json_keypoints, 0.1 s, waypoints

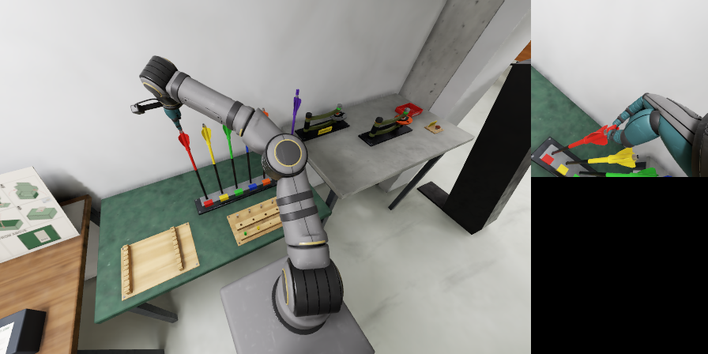R 610 142 448, 0 -1 -100, 100 -6 0, 1, tips 13 30 105, 13 51 106, 5 36 61. Base. Camera 10 126 825, 59 -28 -76, -43 -90 0
{"arm": {"points": [609.0, 143.1, 568.5, 599.2, 143.1, 448.4, 620.0, 141.7, 448.5], "thumb": [12.5, 30.0, 104.7], "index": [13.2, 50.7, 105.6], "middle": [5.3, 36.3, 60.6]}, "base": [0.0, 0.0, 0.000]}

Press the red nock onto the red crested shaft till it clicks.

{"arm": {"points": [611.7, 144.0, 568.4, 602.1, 144.0, 448.4, 622.4, 142.7, 448.5], "thumb": [12.6, 30.3, 104.7], "index": [13.2, 50.5, 105.6], "middle": [5.3, 36.1, 60.0]}, "base": [-0.8, 0.0, 0.000]}
